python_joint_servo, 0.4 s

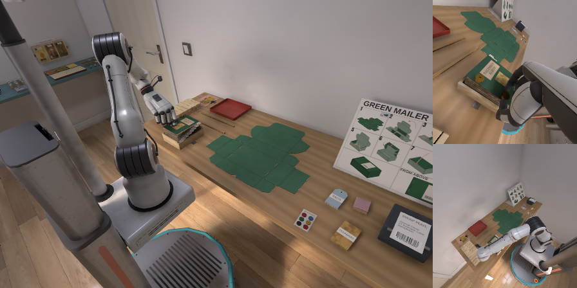R joints -54 27 99 -52 103 119, 404 319 89, -1 1 -100, 0 -100 -1, 13, tips 24 42 155, 25 90 156, 9 62 95, -14 60 83, -31 58 75. Torso joints 477. Base. Camera -175 -634 749, 55 58 -60, 67 -74 -10
arm.servo_j([-0.944, 0.479, 1.722, -0.910, 1.791, 2.081])
arm.gripper.move(0.013)
arm.move_thumb(0.024, 0.042, 0.155)
arm.move_index(0.025, 0.090, 0.156)
arm.move_middle(0.009, 0.062, 0.095)
arm.move_ring(-0.014, 0.060, 0.083)
arm.move_little(-0.031, 0.058, 0.075)
torso.move(0.477)
base.move(0.000, 0.000, 0.000)

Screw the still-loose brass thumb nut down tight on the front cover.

arm.servo_j([-1.027, 0.247, 2.069, -1.084, 1.286, 1.840])
arm.move_index(0.024, 0.091, 0.156)
arm.move_middle(0.009, 0.061, 0.102)
arm.move_ring(-0.014, 0.059, 0.088)
arm.move_little(-0.031, 0.057, 0.080)
